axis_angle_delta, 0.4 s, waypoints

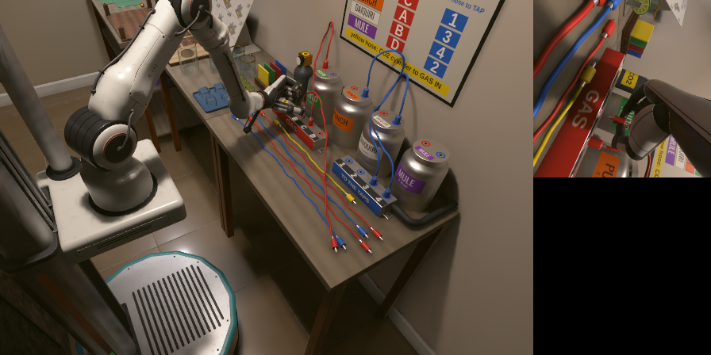R 772 188 103, 84 -45 -31, 48 88 2, 3, tips 26 49 154, 26 81 157, 9 64 89, -14 62 79, -31 60 71. Base. Camera 69 -696 866, 36 59 -72, 87 -50 2

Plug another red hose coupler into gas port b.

position: 0.0 0.1 -2.0; rotation: -0.55 0.16 0.82 0.2; gripper: 0.0; thumb: 0.0 0.8 -0.3; index: 0.0 -0.8 -0.4; middle: 0.0 0.0 -0.1; ring: -0.1 0.0 0.0; little: 0.1 -0.1 0.0
base: 0.0 0.0 0.0
